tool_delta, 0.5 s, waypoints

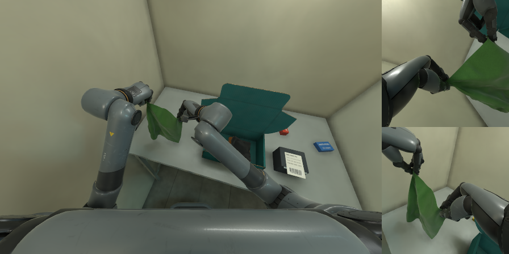R -46 436 363, -49 87 9, -14 -18 97, 0, tips 16 39 125, 24 52 125, 6 51 125, -14 42 56. L -192 377 406, -21 85 49, -60 28 -75, 0, tips 14 -40 124, 24 -52 125, 6 -50 125, -13 -48 121. Base. Head 0 54. Camera 679, 0 81 58, 100 0 0

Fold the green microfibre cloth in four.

R512493488501488494500t502521492i499488495m500491495r500500500 L495518508491504472501t504481493i499512495m500506497r500500500 B500500500
